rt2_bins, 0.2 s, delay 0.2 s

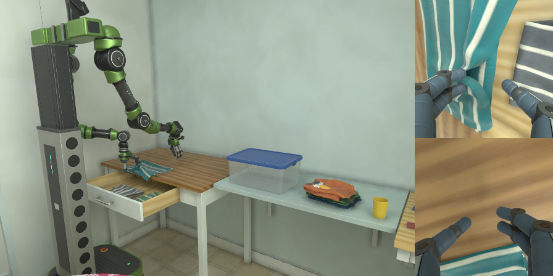R 642 -118 853, 21 0 -98, -22 -97 -5, 35, tips 0 -27 146, 12 26 147, -12 26 147. L 346 -6 817, 54 0 -84, -84 0 -54, 50, tips 0 34 146, 12 -33 146, -12 -33 147. Base. Camera -866 -1597 1400, 77 61 -20, 62 -79 -2

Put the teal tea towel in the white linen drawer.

0 128 128 128 128 128 128 183 128 128 128 128 128 128 128 128 128 128 128 128 128 127 128 153 128 128 128 128 128 128 128 128 128 128 128 128
